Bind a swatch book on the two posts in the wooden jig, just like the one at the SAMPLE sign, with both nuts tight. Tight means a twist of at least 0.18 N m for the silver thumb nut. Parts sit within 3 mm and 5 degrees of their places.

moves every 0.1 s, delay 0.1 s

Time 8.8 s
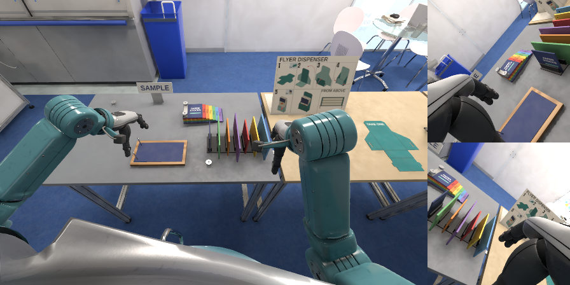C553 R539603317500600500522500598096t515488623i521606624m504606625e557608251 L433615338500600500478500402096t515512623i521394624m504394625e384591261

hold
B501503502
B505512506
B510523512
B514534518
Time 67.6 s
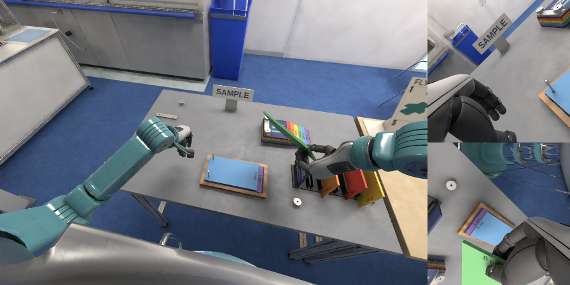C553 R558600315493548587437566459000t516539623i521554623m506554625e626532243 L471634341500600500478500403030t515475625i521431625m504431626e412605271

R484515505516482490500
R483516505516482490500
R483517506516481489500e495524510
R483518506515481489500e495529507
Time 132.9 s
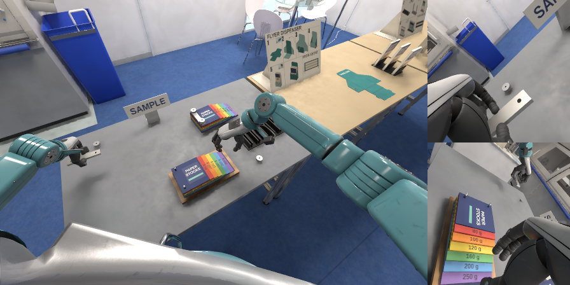C553 R509632340500600500400500509039t515520624i521574626m504574625e570577281 L380640334500600501546501411009t517469606i518437608m506455563e377585241

L564498489500509499500e509511500
L564500489500509499500e511513503
L564501488500509500500e515516506
L565500488500510500500e517518508
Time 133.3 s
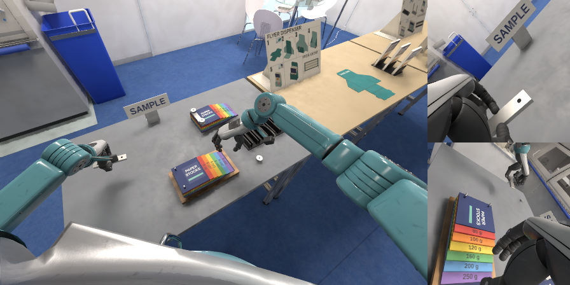C553 R509632340500600500400500509039t515520624i521574626m504574625e570577281 L407639329500600500534500406009t517469606i518437608m506455563e381590240

L565500488500513499500
L565500489499518499500
L564500489499523500500
L562500489500532500500
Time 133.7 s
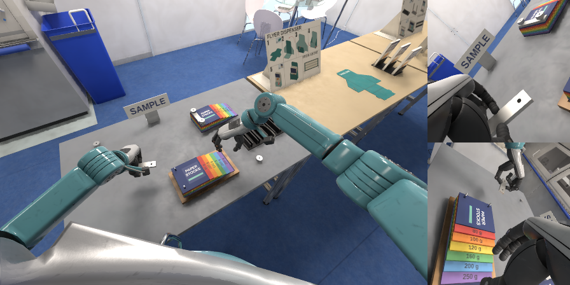C553 R509632340500600500400500509039t515520624i521574626m504574625e570577281 L435639324499600500513500401009t517469606i518437608m506455563e388598244

L558500489500541499500
L548500491499547499500
L538500493499549499500
L528500495499547499500
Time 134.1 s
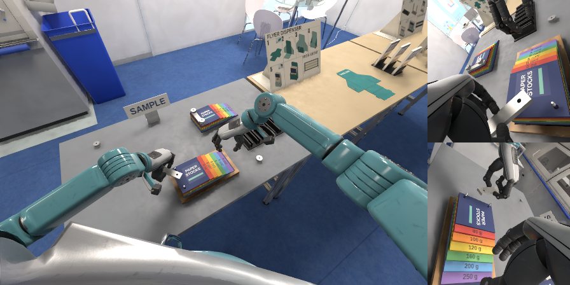C553 R509632341500600500400500509039t515520624i521574626m504574625e570577281 L457639320499600500454500411009t517469606i518437608m506455563e389597253

L520500497500543499500
L512504499500531498500
L505511500499517498500
L501512500499507499500
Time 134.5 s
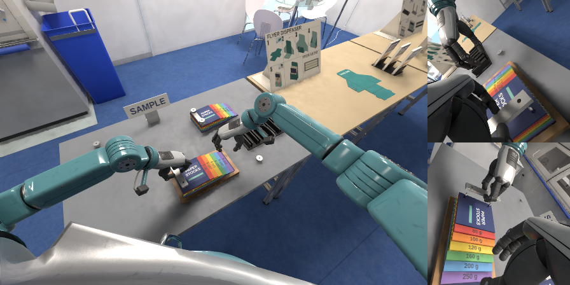C553 R509632340500600500400500509039t515520624i521574626m504574625e570577281 L465640318500600500415500447009t517469606i518437608m506455563e385589266

hold
hold
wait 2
L500502500
L500504500499500499500
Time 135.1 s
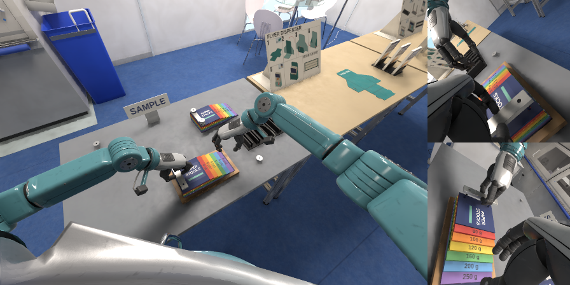C553 R509632340500600500400500509039t515520624i521574626m504574625e570577281 L466643318500600500414500450009t517469606i518437608m506455563e385589267

L500505500
L500505500499500500500
L500505500
L500505500
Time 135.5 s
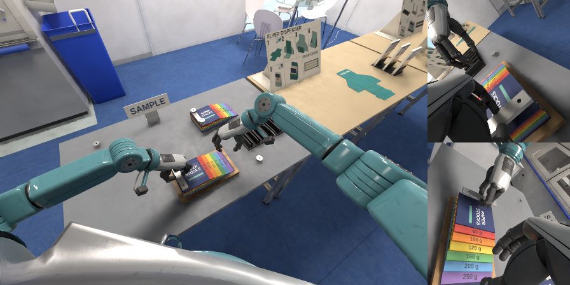C553 R509632340500600500400500509039t515520624i521574626m504574625e570577281 L466645318501600499414500450009t517469606i518437608m506455563e386590267

L500505499
L500504499
L500504500
L500505500
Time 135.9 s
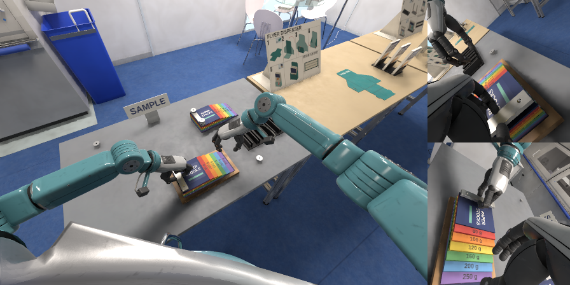C553 R509632340500600500400500509039t515520624i521574626m504574625e570577281 L466647318501600498414500450009t517469606i518437608m506455563e386590266

L500505500
L500504500
hold
L500501500
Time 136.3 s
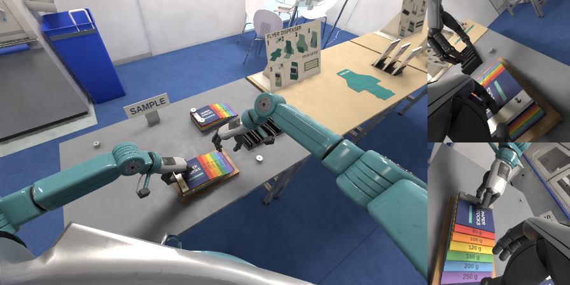C553 R509632340500600500400500509039t515520624i521574626m504574625e570577281 L466649318501600498414500450009t517469606i518437608m506455563e386591266

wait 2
Lt500496499i501504498
Lt500499500i500501500
Lt500501500i500499500
Lt500502500i500498500
Lt500503500i500498500
Lt500503501i500497500
Lt500506501i499494500m500501502
Lt500504500i499493500m500501506
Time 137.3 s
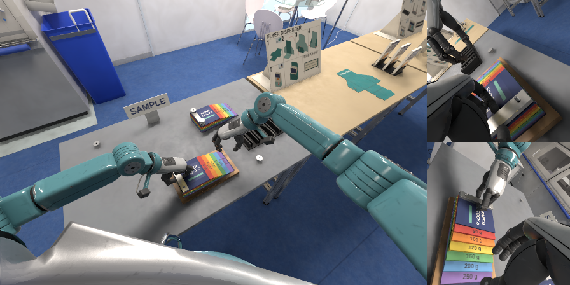C553 R509632340500600500400500509039t515520624i521574626m504574625e570577281 L466649318501600498414500450013t517472607i518435607m506455563e386591266

Li499494500m500502507
Li499496500m500501507
Lm500500505
L500498501i499498501m500499504
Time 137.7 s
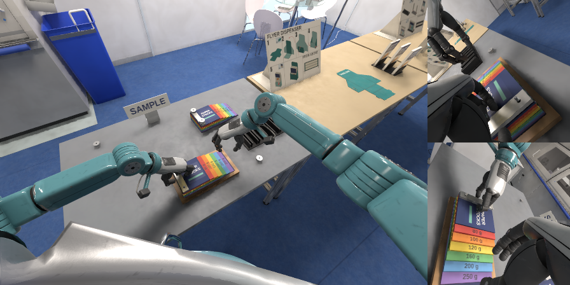C553 R509632341500600500400500509039t515520624i521574626m504574625e570577281 L466649318501600498414500450019t517476607i517428607m506457570e386591266

L500496501i500499501
L500493500i500501501
L500490500t499504500i500499500
L498487500500499500500
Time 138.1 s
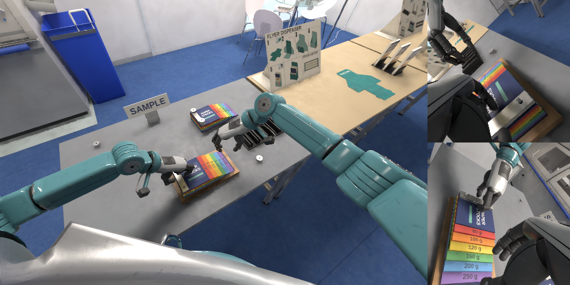C553 R509632340500600500400500509039t515520624i521574626m504574625e570577281 L466647318501600499414500450020t517477607i516427608m506456574e386591266

L492485501500497500500
L478486502500491500500
L465487504500485500500
L454487506500481500500
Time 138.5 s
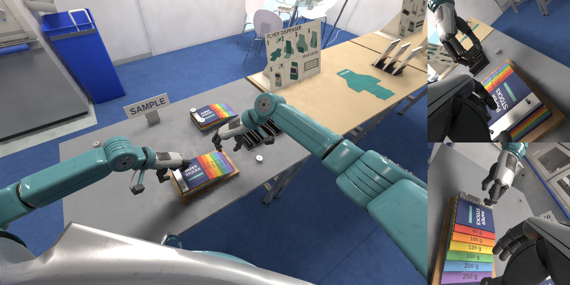C553 R509632340500600500400500509039t515520624i521574626m504574625e570577281 L461641319501600499417500444024t516480607i516426608m506456574e382587265

L448486507500479501500
L445485507501478501500
L447485506501479501500
L453487506500481501500
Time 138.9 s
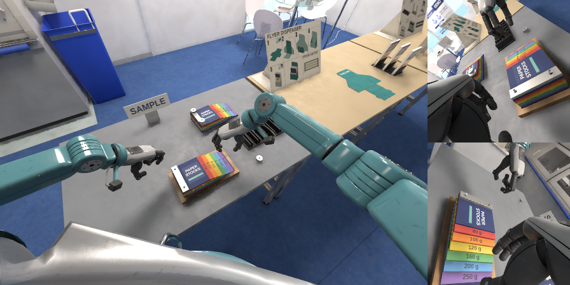C553 R509632340500600500400500509039t515520624i521574626m504574625e570577281 L440635322501600500437500422025t516480607i516426608m506456574e370571258

L462489505500484501500e489469490
L472492504500489501500
L481495502500493501500
L490498501500496500500
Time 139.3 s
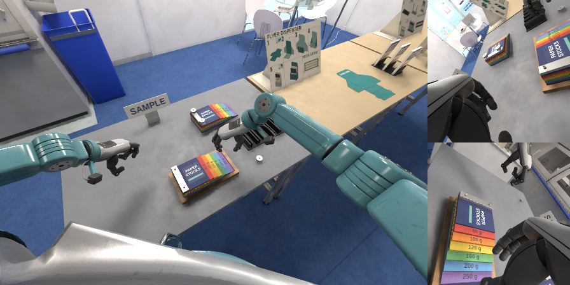C553 R509633341500600500400500509039t515520624i521574626m504574625e570577281 L424631324500600500456500410025t516480607i516426608m506456574e365557254

hold
hold
hold
Lt500501501i500499502m500500501
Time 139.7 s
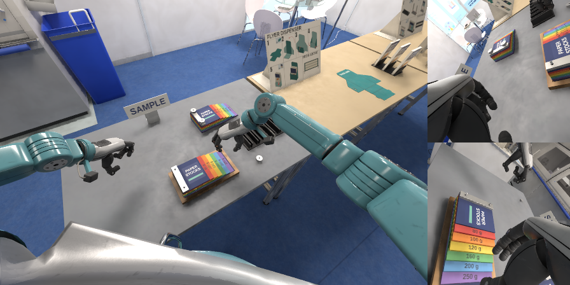C553 R509633341500600500400500509039t515520624i521574626m504574625e570577281 L421630324500600500460500409025t516480607i516426608m506456574e364558252

Lt501506509i500492511m499499514
Lt501516516i501480516m498488534
Lt499526515i503473513m498458547
Lt500525509i505479506m499446537
Lt499517502m500451519
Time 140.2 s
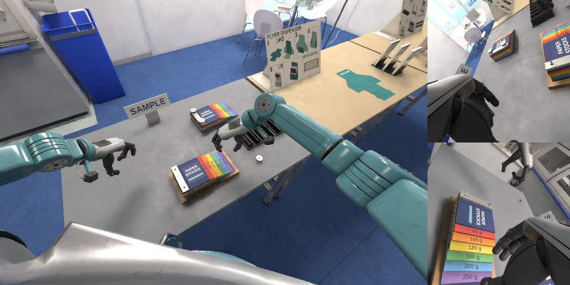C553 R509633341500600500400500509039t515520624i521574626m504574625e570577281 L421630324500600500459500409054t517495622i517406624m505446607e364558252

Lt499507499i502497500m500471503
Lt499503499m500487499
hold
L498501501500499500500t499492501i500503501m500503500
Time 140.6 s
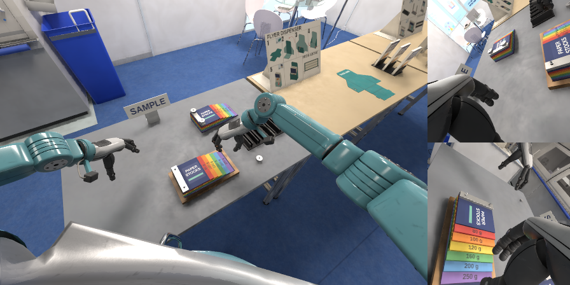C553 R509633341500600500400500509039t515520624i521574626m504574625e570577281 L421630324500600500459500409096t516511623i521395624m504396626e364558252

L493502505500496500500t500486501i500508500m500510500
L485504510500493500500t500484501i500511500m500513500
L475507517500489500500t500487500i500511500m500512500
L468510522500485500500t500487500i501510500m500512500
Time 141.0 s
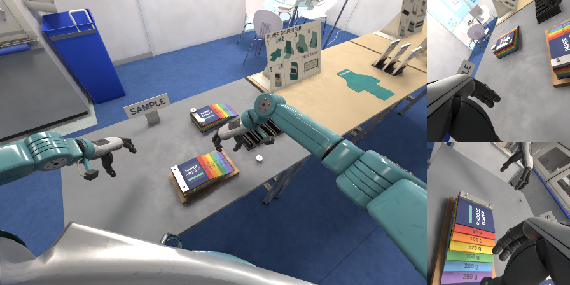C553 R509633341500600500400500509039t515520624i521574626m504574625e570577281 L418631326500600500464500407081t516500624i521404626m504403625e365558252

L462512526500482500500t500486500i501512500m500512500
L459513528500480501500t500492500i500511500m500512500e504511507
L457513530500479501500t500495500i500511500m500512500e506515509
L456513531501478501500t500497500i500505500m500505500e509522510
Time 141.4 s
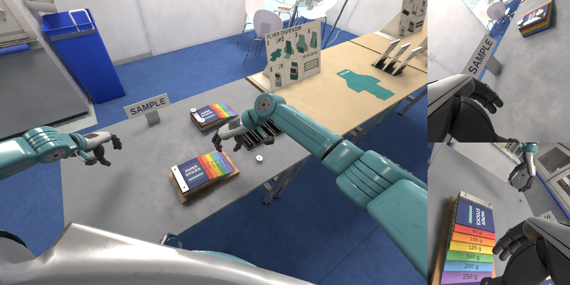C553 R509633341500600500400500509039t515520624i521574626m504574625e570577281 L403636337500600499489500401052t515485624i521418625m504418625e366562254

L455513531501478500500i500505500m500504500e511525509
L455513530501479500500t500497500i500503500
L456513530500480501500t500499500
L459513528500480501500t500501500
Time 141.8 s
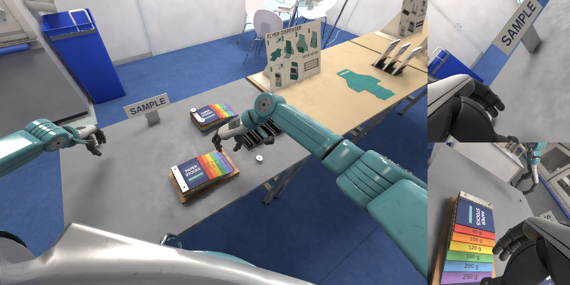C553 R509632341500600500400500509039t515520624i521574626m504574625e570577281 L384641350501600500520500402043t515482624i521424626m504425625e370571259

L463511526500482501500t500499500i500502500m500501500
L469510522501485501500i500501500
L477507516501489501500i500500499
L485505510500492501500i500499500
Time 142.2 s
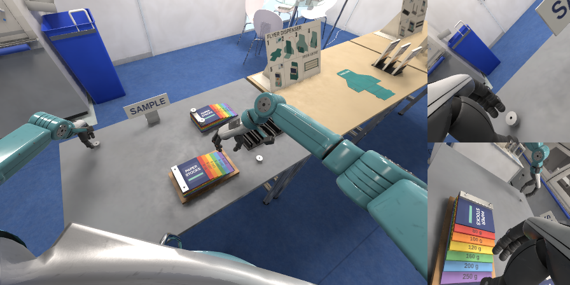C553 R509633340500600500400500509039t515520624i521574626m504574625e570577281 L368646361501600500545499411041t516482624i521427626m504426625e378580268

hold
L498501501
hold
hold
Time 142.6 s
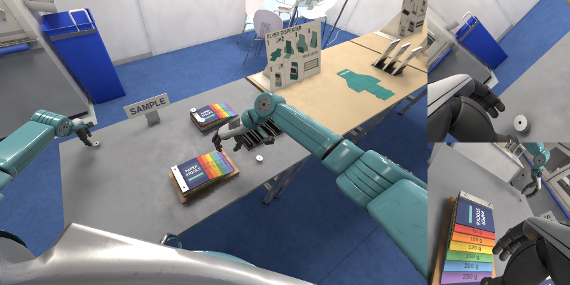C553 R509633341500600500400500509039t515520624i521574626m504574625e570577281 L364647364500600500551500414040t516481624i521426625m504426625e381581272

L503506505
L506512508
L505517508
L503519505
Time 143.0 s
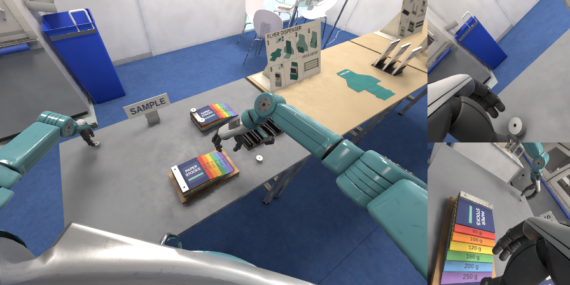C553 R509633340500600500400500509039t515520624i521574626m504574625e570577281 L366651366500600500551500414040t516481624i521426625m504426625e383583274

L502517502
L500515500t500497500i500503500m500503500
L500509500t500492500i500509500m500508500
Lt500488500i500512500m500512500
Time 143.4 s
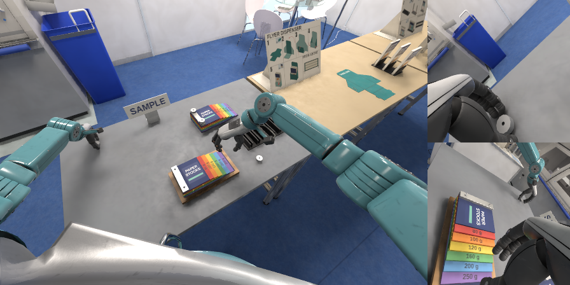C553 R509633341500600500400500509039t515520624i521574626m504574625e570577281 L366658366500600499551500414038t516480624i521427626m504427625e388586277

L500500500t500498500i500502500m500501500
Lt500494499i500504499m500502499
Lt500501500i500501500m500503500
Lt500495499i500506499m500504500
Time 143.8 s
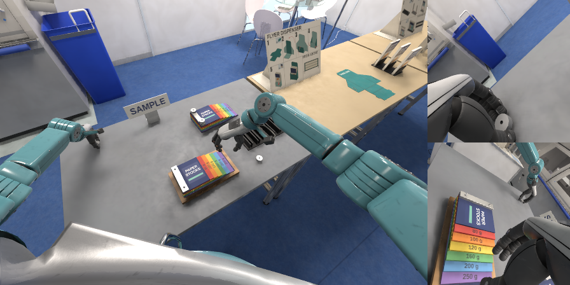C553 R509633341500600500400500509039t515520624i521574626m504574625e570577281 L366658367500600500551500414024t516472624i521434625m504433625e388586277

Lt500492498i500507498m500504499
Lt500491498
Lt501490498i499506499
L500498500
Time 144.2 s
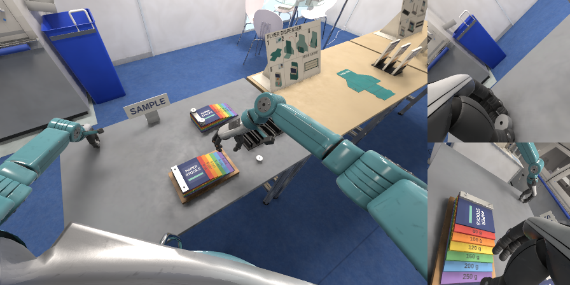C553 R509633341500600500400500509039t515520624i521574626m504574625e570577281 L366658367500600500551500414020t515472624i522437625m504436625e388586277

L500491500t501491498
L502482499t501492498i500506498m500503499
L514477494500502500500
L528477488500504500500
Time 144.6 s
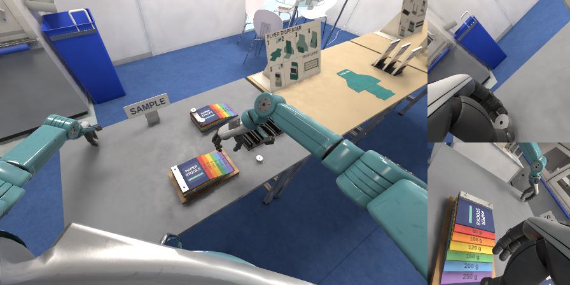C553 R509633340500600500400500509039t515520624i521574626m504574625e570577281 L367653366500600500551500414020t515471624i521437625m504436625e386585276

L543483482500506500500
L553490478500507500500t502490497i499507498
L558493476500508499500t502488497i499508498m500504499e494502482
L559494476499508499500e497503486
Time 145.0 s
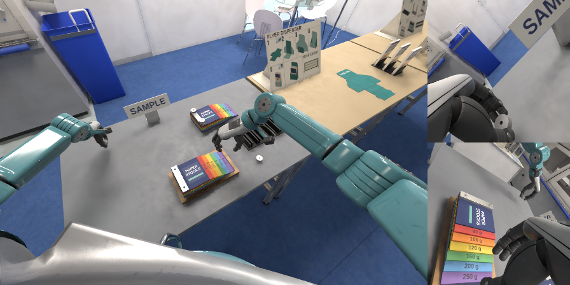C553 R509633341500600500400500509039t515520624i521574626m504574625e570577281 L386646358499600501543501410020t515471624i521437625m504436625e381584267

L559494475499508500500e501506490
L560494476499508500500e505509493
L559494476499508499500t501488497i500508498m500505499
L559493476500508499500
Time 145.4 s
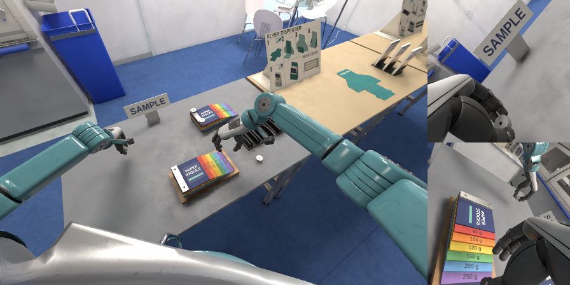C553 R509632341500600500400500509039t515520624i521574626m504574625e570577281 L411643348499600500532500405018t516470624i521437625m504436625e381587262

L559493476500508500500
L558493476500508500500
L558493476499508499500
L558494476499508499500
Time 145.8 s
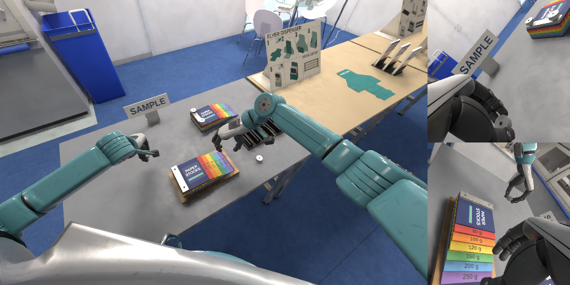C553 R509633341500600500400500509039t515520624i521574626m504574625e570577281 L436640337499600501521501402018t516470624i521438625m504437626e387594261

L554494479500508500500t500490497i499507498e525517507
L547494481500507500500t501489497
L534496486500505500500t501488497i499508498
L523498490499503500500t501490497i500507498
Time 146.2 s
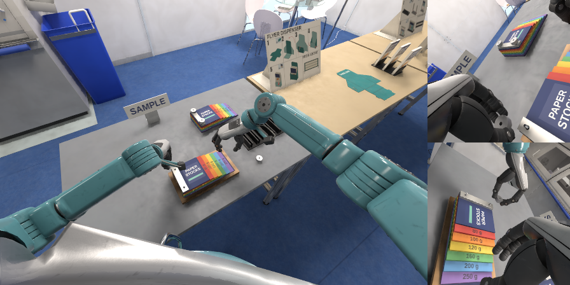C553 R509633341500600500400500509039t515520624i521574626m504574625e570577281 L457638329500600501510501401018t516470624i521438625m504437626e398602263

L511499495t500492498i500505498m501503498
L504499499500501499500
hold
hold
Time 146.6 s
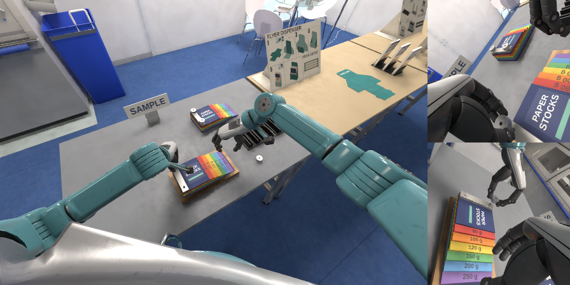C553 R509633341500600500400500509039t515520624i521574626m504574625e570577281 L461637327500600500508500400019t515471624i521438625m504436625e402604264

hold
L500502500
L500504500
L501505500
L501505500
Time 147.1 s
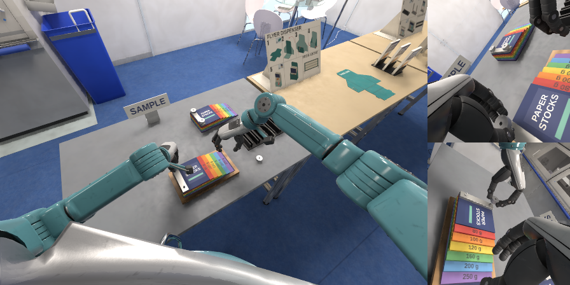C553 R509633341500600500400500509039t515520624i521574626m504574625e570577281 L461638327500600500508500400019t515471624i521438625m505436625e402604263

L500505500
L500505500
L500505500
L500500500
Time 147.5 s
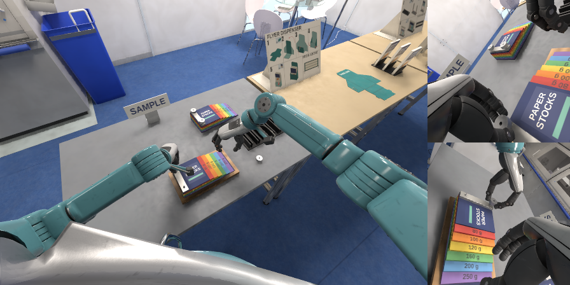C553 R509633341500600500400500509039t515520624i521574626m504574625e570577281 L462640327500600500508500400019t515471624i521438625m505437625e402604263

Lt501489497i499506498m500504499
hold
hold
Li500506499
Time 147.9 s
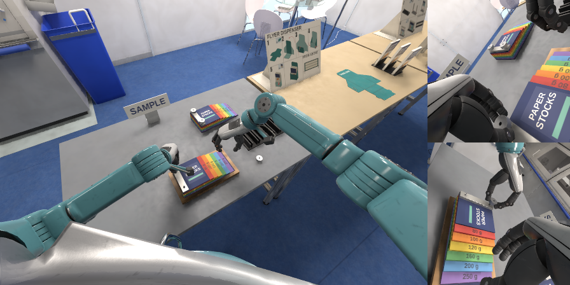C553 R509633340500600500400500509039t515520624i521574626m504574625e570577281 L462640327500600500508500400018t515471624i521438625m504437625e402604263

hold
Lt501490498
L500498499t501492498i500505499
L500495499
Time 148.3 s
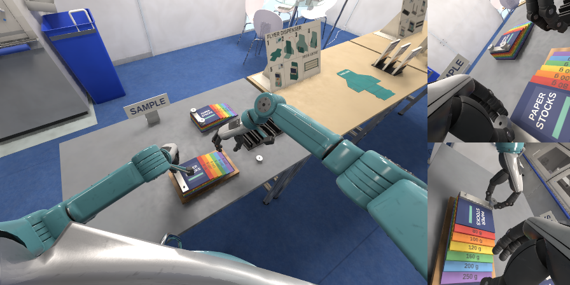C553 R509633341500600500400500509039t515520624i521574626m504574625e570577281 L462640327500600500508500400018t515470624i521438625m504436625e402604263

L500494499
L500496500i499505498
hold
hold
